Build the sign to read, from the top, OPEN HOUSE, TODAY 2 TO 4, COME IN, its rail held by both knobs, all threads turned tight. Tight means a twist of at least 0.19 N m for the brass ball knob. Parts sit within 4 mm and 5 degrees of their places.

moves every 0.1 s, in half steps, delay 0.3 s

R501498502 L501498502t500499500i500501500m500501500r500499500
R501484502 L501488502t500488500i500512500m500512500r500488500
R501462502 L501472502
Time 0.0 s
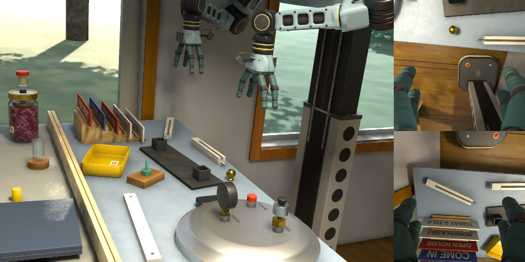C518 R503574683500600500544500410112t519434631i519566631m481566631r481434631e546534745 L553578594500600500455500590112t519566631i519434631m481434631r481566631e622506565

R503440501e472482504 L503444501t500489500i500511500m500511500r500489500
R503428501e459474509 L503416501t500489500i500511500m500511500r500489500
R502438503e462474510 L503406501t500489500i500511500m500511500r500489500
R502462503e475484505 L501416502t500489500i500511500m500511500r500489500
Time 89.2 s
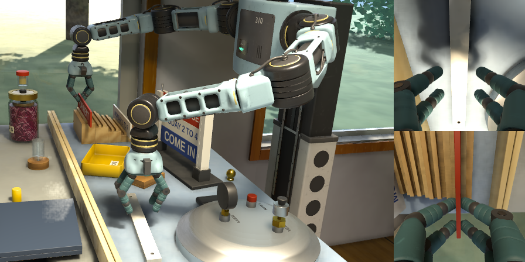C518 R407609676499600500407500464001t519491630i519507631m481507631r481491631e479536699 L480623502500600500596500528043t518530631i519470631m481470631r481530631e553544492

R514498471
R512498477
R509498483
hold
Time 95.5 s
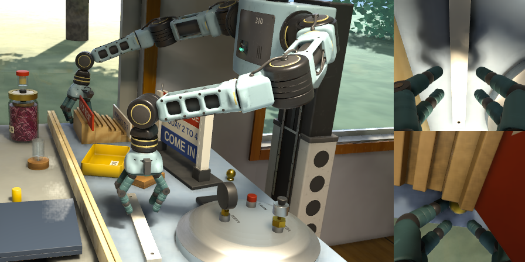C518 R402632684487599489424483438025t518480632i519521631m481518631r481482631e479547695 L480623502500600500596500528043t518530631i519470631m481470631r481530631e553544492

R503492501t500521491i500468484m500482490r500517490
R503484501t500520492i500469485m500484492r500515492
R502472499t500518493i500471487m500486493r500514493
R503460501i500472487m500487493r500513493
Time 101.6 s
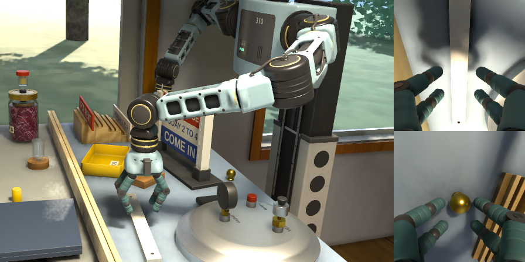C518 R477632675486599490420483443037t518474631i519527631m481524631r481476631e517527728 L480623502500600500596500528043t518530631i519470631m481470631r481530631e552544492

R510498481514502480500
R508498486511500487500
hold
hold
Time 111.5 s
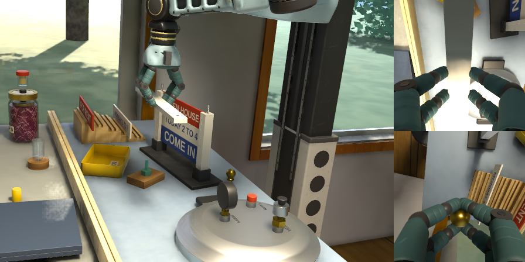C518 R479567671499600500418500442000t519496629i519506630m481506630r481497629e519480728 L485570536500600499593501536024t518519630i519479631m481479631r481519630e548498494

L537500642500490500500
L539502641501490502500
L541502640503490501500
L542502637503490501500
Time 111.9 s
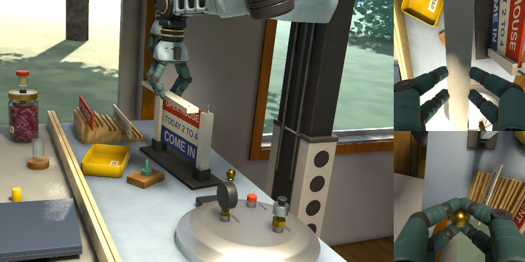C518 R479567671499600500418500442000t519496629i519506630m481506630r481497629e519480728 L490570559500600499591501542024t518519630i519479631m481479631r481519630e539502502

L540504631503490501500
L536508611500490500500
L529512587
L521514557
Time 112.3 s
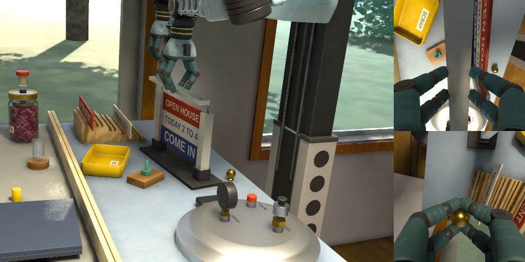C518 R479567671499600500418500442000t519496629i519506630m481506630r481497629e519480728 L496571584499600499588501548024t519519630i519479631m481479631r481519630e529507514

L513514532503498501500
hold
hold
hold
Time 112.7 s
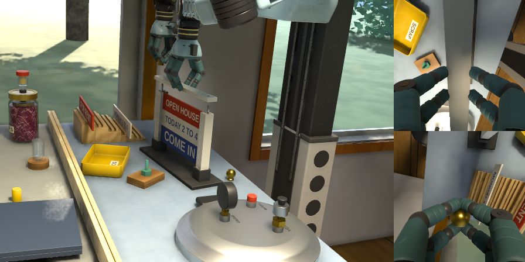C518 R479567671499600500418500442000t519496629i519506630m481506630r481497629e519480728 L500573598500600498586501551024t519519630i519479631m481479631r481519630e524510526

hold
hold
L504500500
L504502500
L503506498499500503500
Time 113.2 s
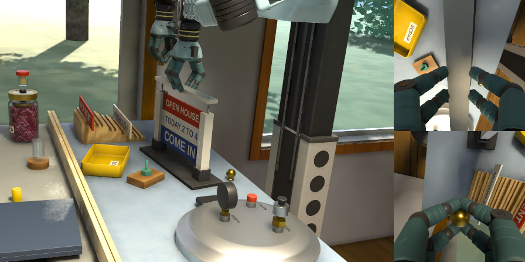C518 R479567671499600500418500442000t519496629i519506630m481506630r481497629e519480728 L500574599499600499586501551024t519519630i519479631m481479631r481519630e524511527

L503510498
L503512498
L504512500
L504510500
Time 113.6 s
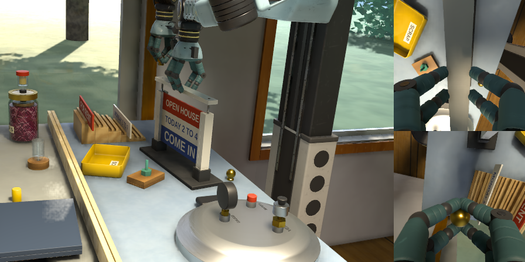C518 R479567671499600500418500442000t519496629i519506630m481506630r481497629e519480728 L500575599499600499586501551024t519519630i519479631m481479631r481519630e524511527

L502508499
hold
hold
L503500498
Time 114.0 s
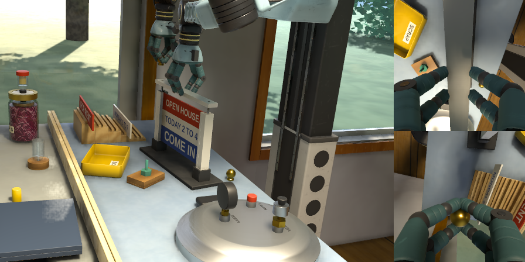C518 R479567671499600500418500442000t519496629i519506630m481506630r481497629e519480728 L500577600498600499586502551024t519519630i519479631m481479631r481519630e524512527

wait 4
L503498498
hold
hold
L503502498
L503504498t499473488i501544469
L503510498
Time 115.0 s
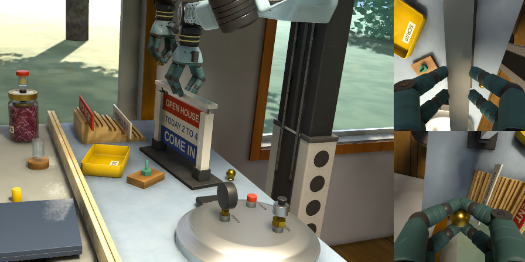C518 R479567671499600500418500442000t519496629i519506630m481506630r481497629e519480728 L500578599498600499586502551024t519519630i519479631m481479631r481519630e524512527

L503514498
L503518498
L503520498
L502516499
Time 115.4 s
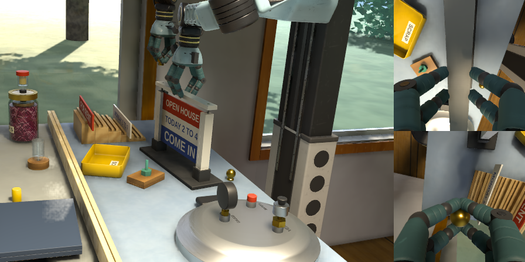C518 R479567671499600500418500442000t519496629i519506630m481506630r481497629e519480728 L500579599498600499586502551024t518520630i519480630m481479631r481520630e524513527

L503512501
hold
hold
hold
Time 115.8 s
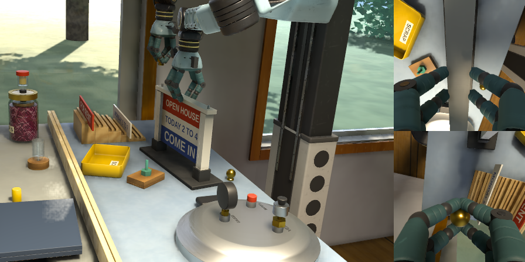C518 R479567671499600500418500442000t519496629i519506630m481506630r481497629e519480728 L500582599498600499586502551024t518520630i519480630m481479631r481520630e525514528

hold
Lt500476490i500539476m501539477r501463479
Lt500490497i500518493m500518493r500483494
L503498498t500501500i500499500m500499500r500501500
L503496498t500503500i500497500m500497500r500503500
R501498495500496500500 L503488498t500504500i500496500m500496500r500504500
R500498488500492500500 L503478498t500508500i500493500m500493500r500508500
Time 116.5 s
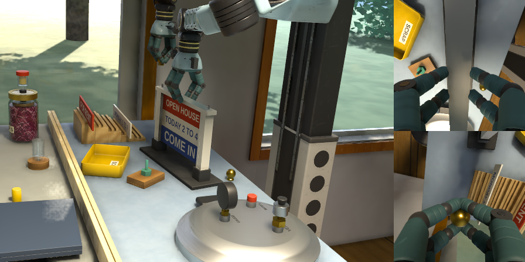C518 R479567671499600500418500442000t519496629i519506630m481506630r481497629e519480728 L500582599498600499586502551025t518520631i519479631m481479631r481520631e525514528

R499498478500482500500 L510462494i500493500
R497500467500474500500 L522450490500502500500t501505500i500496500m500496500
R496500456500464500500 L544452477
R494500448500456500500 L570462465499504498500
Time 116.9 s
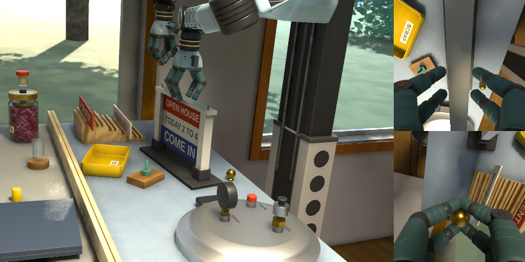C518 R478567670499600500420500440000t519496629i519506630m481506630r481497629e518480728 L501580599498600499586502551037t518527631i519473631m481473631r481526631e525514528

R495500443500452500500 L597482452499506498500
R497500442500452500500 L617498443499506498500
R500502443500452500500 L624516439501506497500
R500502443498450501500 L622534440501506497500e561518438
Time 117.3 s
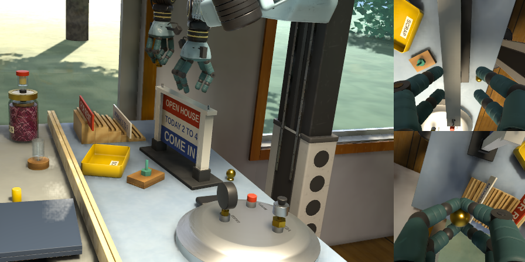C518 R477568664500600500433500425000t519496629i519506630m481506630r481497629e512482726 L508573596498600499587502550043t519530631i519471631m481471631r481529631e526511523

R502502443498450501500 L606558448501506497500
R504500442500450500500 L589584458
R507500443500450500500 L564608471499504498500
R507500443500450500500 L545626479
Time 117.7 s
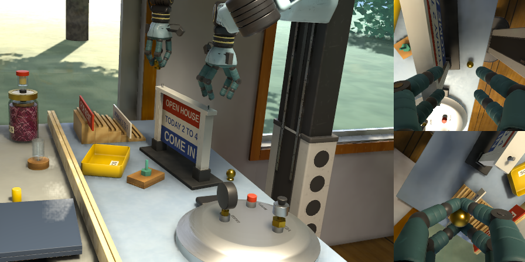C518 R477568655500600500456500410000t519496629i519506630m481506630r481497629e503486722 L526576587498600500588501547043t519530631i519471631m481471631r481530631e533512512

R509502444500450500500 L531636485
R512502445500452500500e454516460 L523640487
R516500443500452500500e454512460 L517632490
R518500443498452501500 L516620491
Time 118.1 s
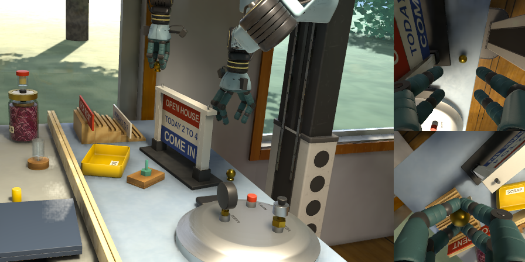C518 R477569646500600500482500402000t519496629i519506630m481506630r481497629e496489717 L536594582499600499589501545043t519530631i519471631m481471631r481530631e541518509

R519502445500450500500 L512592493503502501500
R520504447500452500500 L509564495
R519506452500458500500 L505534497
R517510461499466498500
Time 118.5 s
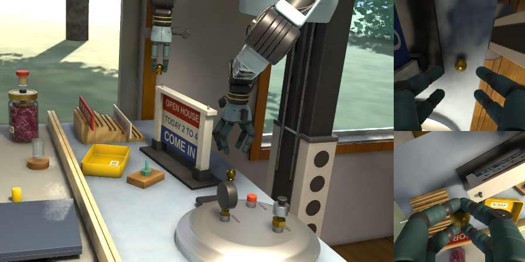C518 R479569637500600500509500400000t519496629i519506630m481506630r481497629e489492710 L538615581500600499589501545043t519530631i519471631m481471631r481530631e545525513

R513510474499476498500
R509510483
R505506493498494501500
hold
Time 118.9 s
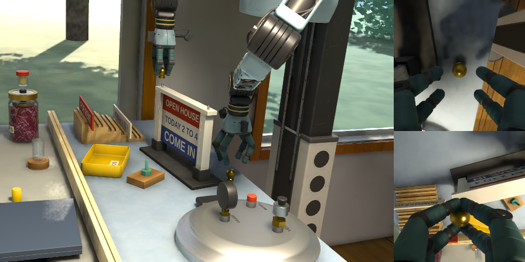C518 R482571629500600500532500405000t519496629i519506630m481506630r481497629e483494703 L539621580500600500590500544043t519530631i519471631m481471631r481530631e546528514

L502500499
hold
hold
hold
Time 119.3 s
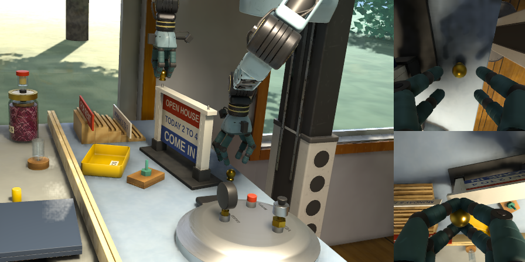C518 R482572628500600499535499407000t519496629i519506630m481506630r481497629e482495702 L539621580500600500590500544043t519530631i519471631m481471631r481530631e546528514

hold
L501500502
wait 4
L502502499t500489500i500511500m500510500r500489500
L502506499t500493499i500511498m500511498r500489498
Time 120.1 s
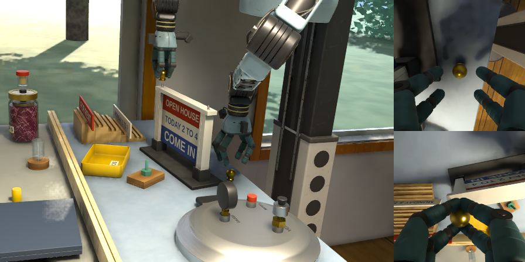C518 R482572628500600499535499406000t519496629i519506630m481506630r481497629e482495702 L539621581500600500590500544043t519530631i519471631m481471631r481530631e546528515

L503512498t500497500i500503500m500504500r500497500
L504518500t500496500i500504500m500504500r500496500
L504526500t500497501i500502501r500498501
L503532501t500496501
L503538501t500493498i500512497m500512497r500488497
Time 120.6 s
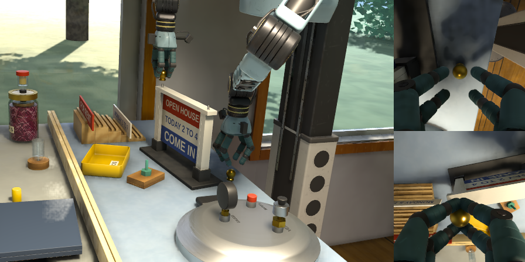C518 R482572628500600499535499406000t519496629i519506630m481506630r481497629e482495702 L539622580500600500590500544028t519523630i519479630m481479630r481521630e546528515

L502542499t500481492i500528487m500528487r500472487
L502536499t500501500i500499500m500499500r500501500
L503528498t500506502i500491503m500491503r500509503
hold
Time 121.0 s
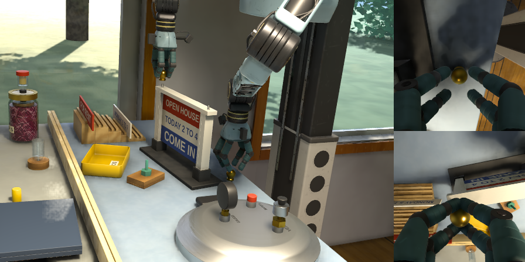C518 R482572628500600499535499406000t519496629i519506630m481506630r481497629e482495702 L539626581500600500590500544020t519518631i519482631m481482630r481518630e547530517

hold
hold
hold
Lt500496500i500504500m500504500r500496500
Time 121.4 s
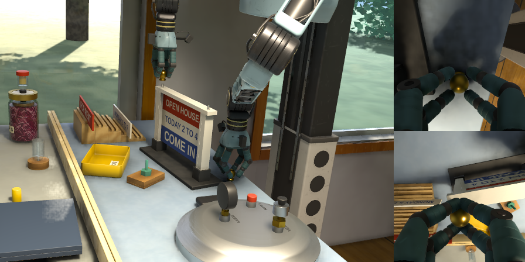C518 R482572628500600499535499406000t519496629i519506630m481506630r481497629e482495702 L539632580500600500590500544017t519518630i519484630m481484630r481516630e548532519

hold
Lt500496500i500505500m500505500r500496500
Lt500496500i500505500m500505500r500496500
Lt500496500i500504500m500505500r500496500
Lt500496500i500505500m500505500r500496500
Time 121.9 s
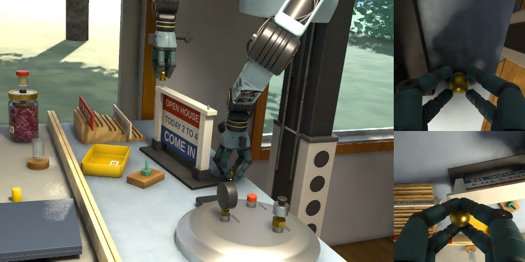C518 R482572628500600499535499406000t519496629i519506630m481506630r481497629e482495702 L539632580500600500590500544016t519516631i519484631m481484631r481516631e548532519

Lt500496500i500505500m500505500r500496500
Lt500496500m500505500r500496500
Lt500496500i500505500m500505500r500496500
Lt500496500i500501500r500495500
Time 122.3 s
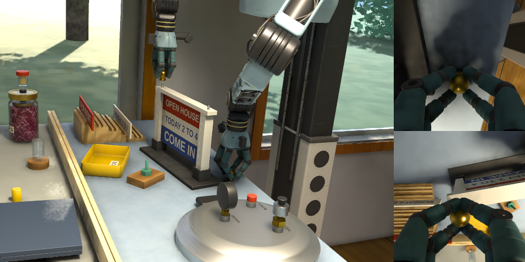C518 R482572628500600499535499406000t519496629i519506630m481506630r481497629e482495702 L539632580500600500590500544007t519511631i519489631m481489631r481512631e548532519

Lt500499500i500501500m500501500r500499500
Lt500490494i500518490m500517490r500483491
Lt500479487i500533478m500532478r500469479
Lt499473481i500540466m500540466r500461467
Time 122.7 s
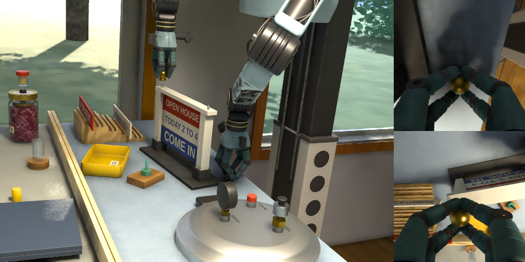C518 R482572628500600499535499406000t519496629i519506630m481506630r481497629e482495702 L539632580500600500590500544000t519508631i519492631m481493631r481509631e548532519

Lr500462468
L503494501t499475483i500538468m500537468
L503484501
L502468499
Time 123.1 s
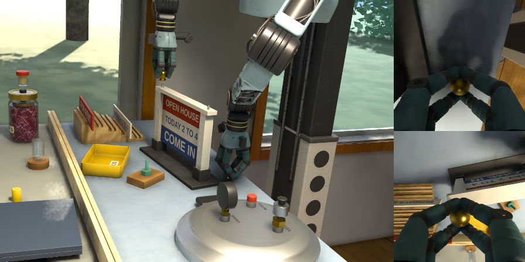C518 R482572628500600499535499406000t519496629i519506630m481506630r481497629e482495702 L539632580500600500590500544000t519505629i519495630m481496630r481506630e548532519

L499448498
L499424498500498500500
L497402499
L496384498
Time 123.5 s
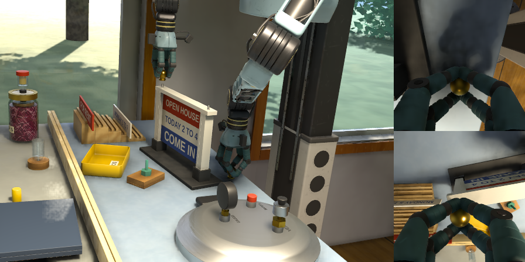C518 R482572628500600499535499406000t519496629i519506630m481506630r481497629e482495702 L539630580500600500590500544000t519504629i519495630m481497630r481506630e547531518

L496372498498498501500
L496366498
L494362497498496501500
L490362494499496498500
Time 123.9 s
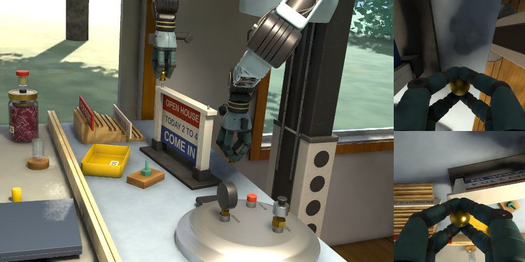C518 R482572628500600499535499406000t519496629i519506630m481506630r481497629e482495702 L538616580499600500589500545000t519504629i519495630m481497630r481506630e546526513

L483366491499494498500
L470374487499490498500
L457384481500484500500
L438406471500478500500
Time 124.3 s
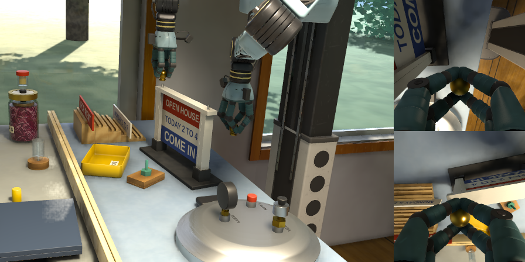C518 R482572628500600499535499406000t519496629i519506630m481506630r481497629e482495702 L537597580499600500589501546000t519504629i519495630m481497630r481506630e544518507

L424432463500472500500
L423462461500470500500
L431486463500474500500
L453500474498480501500
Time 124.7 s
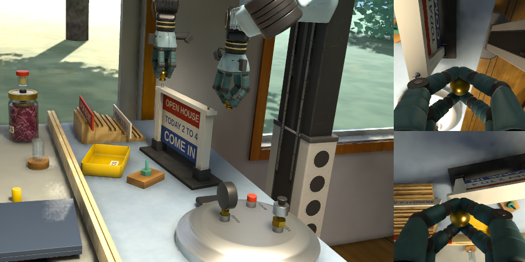C518 R482572628500600499535499406000t519496629i519506630m481506630r481497629e482495702 L532577578499600500585500552000t519504629i519495630m481497630r481506630e542509502

L472506484498486501500
L487504494498476501500
L496502498500460500500
L499500498501436502500
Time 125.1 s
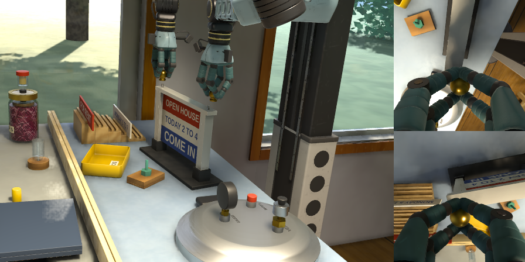C518 R482572628500600499535499406000t519496629i519506630m481506630r481497629e482495702 L519571571500600500576500565000t519504629i519495630m481497630r481506630e543505500

L502500499501416502500
L502500499501394502500
L504500500500380500500
L503500501500372500500
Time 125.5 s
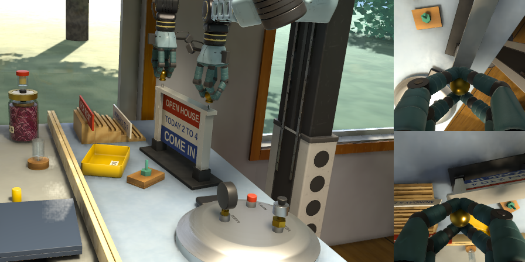C518 R483572628500600499535499406000t519496629i519506630m481506630r481497629e482495702 L517572570500600500562500579000t519504629i519495630m481497630r481506630e544506500

L503500501500370500500
L503500501500384500500
L502498499500404500500
L503498498498436501500
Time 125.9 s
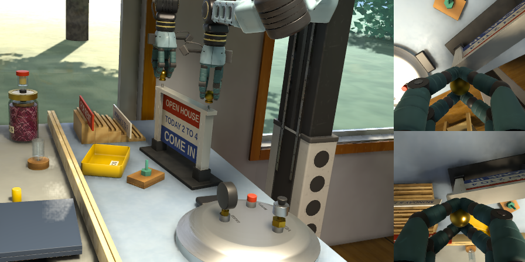C518 R482572628500600499535499406000t519496629i519506630m481506630r481497629e482495702 L517572570500600500505500600000t519504629i519495630m481497630r481506630e546511500

hold
hold
hold
hold
